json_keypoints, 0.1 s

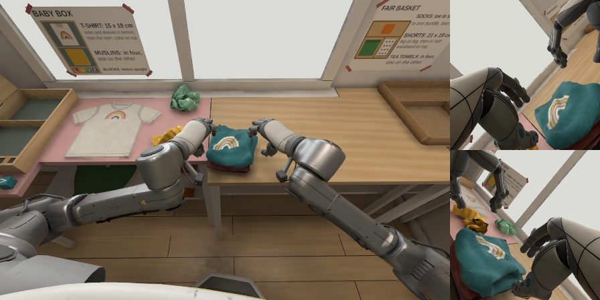R 558 -33 1001, 38 27 -88, 67 58 47, 51, tips 13 17 134, 25 84 135, 6 85 135, -12 85 131. L 529 131 1011, 49 -6 -87, -83 28 -49, 51, tips 13 -17 134, 25 -84 135, 7 -85 135, -12 -85 131. Base. Head 9 52. Camera 129 11 1494, 61 9 -79, 15 -99 0
{"right": {"points": [512.6, -65.4, 1106.9, 534.6, -53.8, 984.2, 582.3, -12.4, 1017.4], "thumb": [13.1, 17.0, 134.3], "index": [24.5, 84.3, 135.4], "middle": [6.5, 84.9, 135.4], "ring": [-11.6, 85.2, 131.3]}, "left": {"points": [470.0, 138.1, 1115.5, 499.8, 140.6, 994.0, 558.6, 121.0, 1028.8], "thumb": [13.1, -17.1, 133.7], "index": [25.3, -84.1, 135.0], "middle": [6.6, -84.7, 135.0], "ring": [-11.7, -85.0, 131.4]}, "base": [0.0, 0.0, 0.000], "head": [0.150, 0.900]}

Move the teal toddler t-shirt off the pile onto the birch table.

{"right": {"points": [482.4, -30.8, 1101.9, 509.3, -28.7, 979.6, 561.5, 7.2, 1012.6], "thumb": [13.0, 16.9, 134.3], "index": [24.5, 84.2, 135.4], "middle": [6.5, 84.6, 135.4], "ring": [-11.6, 85.4, 131.3]}, "left": {"points": [464.4, 126.0, 1107.9, 494.2, 128.4, 986.3, 553.1, 108.7, 1021.2], "thumb": [13.4, -16.9, 133.7], "index": [25.3, -84.2, 134.9], "middle": [6.6, -84.7, 134.9], "ring": [-11.6, -85.2, 131.4]}, "base": [-0.1, 0.0, 0.000]}
